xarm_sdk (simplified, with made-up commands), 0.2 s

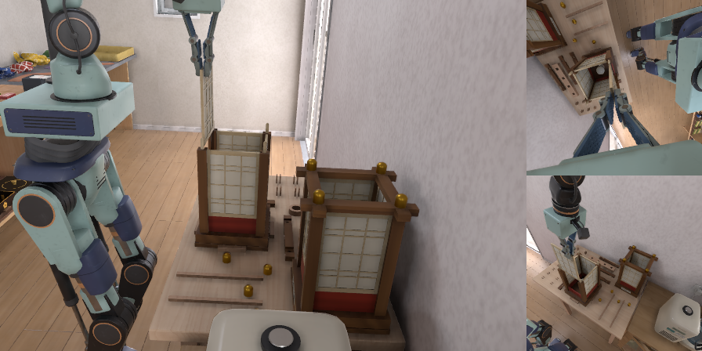R 333 -75 437, 1 21 -98, -100 4 0, 5. Base. Camera 473 -1001 601, 0 91 -41, 100 2 4
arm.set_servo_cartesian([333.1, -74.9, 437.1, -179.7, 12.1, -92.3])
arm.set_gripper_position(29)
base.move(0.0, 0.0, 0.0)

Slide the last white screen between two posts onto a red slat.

arm.set_servo_cartesian([332.2, -74.4, 432.1, -179.7, 12.0, -92.3])
arm.set_gripper_position(0)
base.move(-0.1, 0.0, 0.0)
